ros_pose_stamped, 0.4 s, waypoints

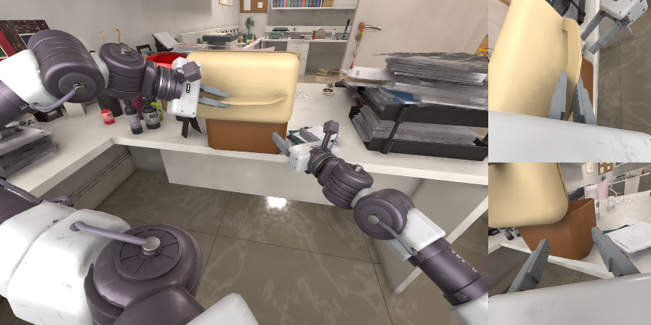R 491 429 102, 25 97 0, 97 -25 0, 76. L 344 501 204, 92 -8 -39, -39 -30 -87, 12. Camera 101 76 371, 45 67 -58, 83 -56 0
right_pose: {position: {x: 0.4911, y: 0.4293, z: 0.1025}, orientation: {x: -0.558, y: -0.433, z: -0.559, w: 0.434}}
right_gripper: {position: 0.0761}
left_pose: {position: {x: 0.3437, y: 0.5013, z: 0.2037}, orientation: {x: -0.658, y: 0.512, z: -0.466, w: 0.298}}
left_gripper: {position: 0.0117}

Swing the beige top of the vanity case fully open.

right_pose: {position: {x: 0.4837, y: 0.3992, z: 0.1018}, orientation: {x: -0.558, y: -0.436, z: -0.557, w: 0.435}}
right_gripper: {position: 0.1040}
left_pose: {position: {x: 0.3598, y: 0.5192, z: 0.2017}, orientation: {x: -0.671, y: 0.493, z: -0.457, w: 0.313}}
left_gripper: {position: 0.0087}
